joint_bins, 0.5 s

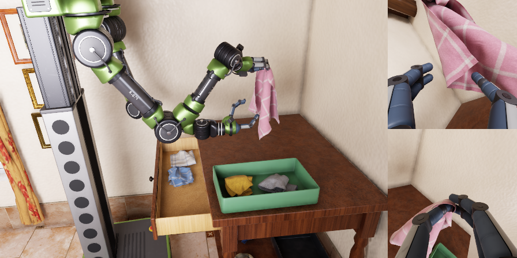R joints -3 27 115 41 -94 40, 716 -84 1238, 94 27 -19, 33 -75 57, 0, tips 0 -6 146, 12 2 147, -12 4 147. L joints -35 11 73 -98 -25 138, 674 -27 1029, 84 24 48, 53 -59 -62, 73, tips 0 46 146, 12 -45 147, -12 -45 147. Torso joints 650. Base. Camera 256 -1214 1542, 12 89 -43, 99 -16 -5

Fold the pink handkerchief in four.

128 128 128 128 128 128 0 128 128 128 128 128 128 128 128 128 130 129 137 151 130 103 149 128 128 128 128 128 128 128 128 128 128 128 128 128
